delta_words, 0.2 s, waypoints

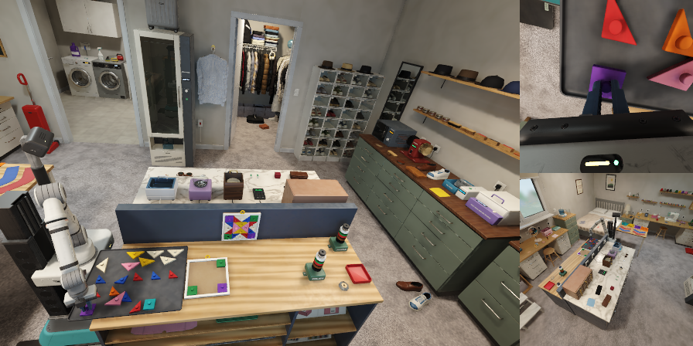R -661 1219 607, 1 100 0, 89 0 45, 14. Base. Camera 1255, 7 53 85, 99 -13 0

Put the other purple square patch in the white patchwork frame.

R right 5 up 22 away 3 ccw 2 close 14 B500500500
